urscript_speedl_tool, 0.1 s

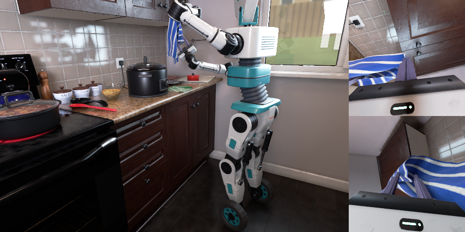R 43 -44 1751, -35 -66 67, -81 57 15, 50. L 10 -212 1728, -53 -9 84, 12 -99 -3, 2. Base. Camera 1226, -1 31 95, 100 3 0

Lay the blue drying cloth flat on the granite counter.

speedl(in_tool([-0.007, 0.006, -0.036, 0.00, 0.00, 0.00]), a=5) # right
rq_move(155) # right
speedl(in_tool([0.000, 0.000, 0.000, 0.00, 0.00, 0.00]), a=5) # left
rq_move(255) # left
set_base([0.000, 0.000, 0.00])
